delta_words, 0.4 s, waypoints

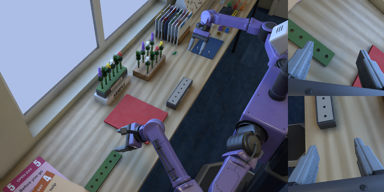R 307 1077 1278, -36 70 -62, -86 0 51, 61. L -100 1036 637, -69 69 21, 9 -20 98, 74. Base. Camera 1225, 0 76 65, 100 -1 0

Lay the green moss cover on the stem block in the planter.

R right 0 tipaway 0 L left 39 down 51 near 29 tipnear 5 ccw 28 tipright 3 B500500500
